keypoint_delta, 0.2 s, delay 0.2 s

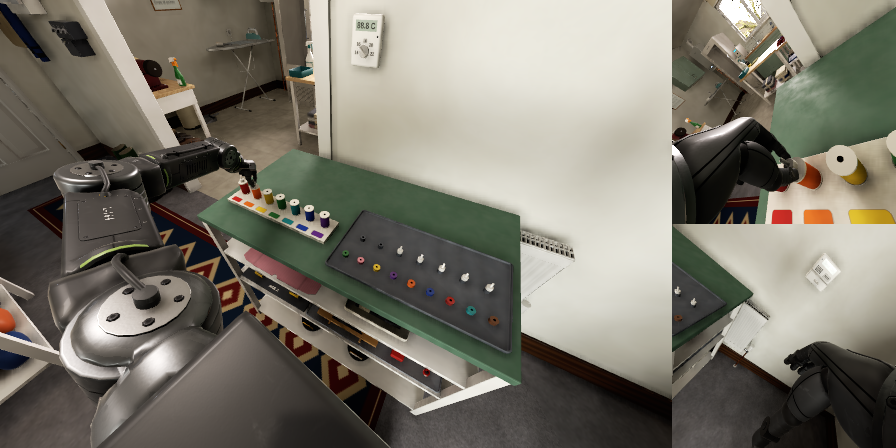R 536 275 -86, 0 100 0, 61 0 79, 81, tips 13 -10 103, 18 89 104, 3 90 105, -11 90 102, -24 88 86. L -297 474 668, 0 100 5, -7 5 -100, 4, tips 13 -29 105, 13 -52 105, 6 -38 52, -9 -36 47, -18 -35 43. Base. Head 38 46. Camera 558, 0 72 70, 100 0 0

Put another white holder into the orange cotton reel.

R500500500500500500500500500 L499510501501500503500501494t502480491i503521491m500500500r500500500l500500500 B500500500 E499500
